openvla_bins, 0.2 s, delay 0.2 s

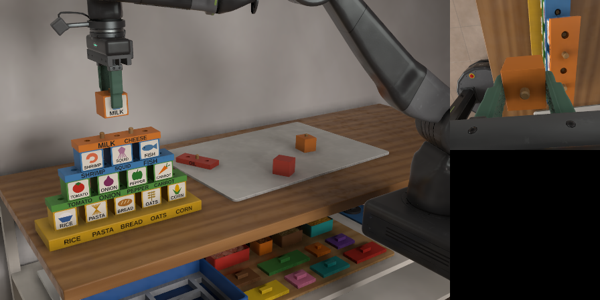R -223 -100 1005, -1 95 32, -55 -27 79, 43. Base. Camera 541, 1 -94 -33

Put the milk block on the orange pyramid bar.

115 132 150 127 129 130 78 128 128 128
